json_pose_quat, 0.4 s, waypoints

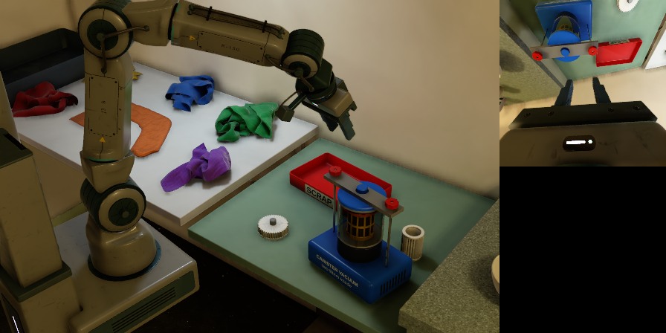R 444 -304 1147, 48 -1 -88, 5 100 2, 38. Base. Camera -426 -1059 1792, 54 65 -54, 75 -66 -5
{"arm": {"position": [0.444, -0.304, 1.147], "rotation": [0.246, 0.029, 0.969, 0.004], "gripper": 0.038}, "base": [0.000, 0.000, 0.000]}

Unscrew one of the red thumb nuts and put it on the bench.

{"arm": {"position": [0.451, -0.295, 1.131], "rotation": [0.170, 0.313, 0.933, 0.055]}}
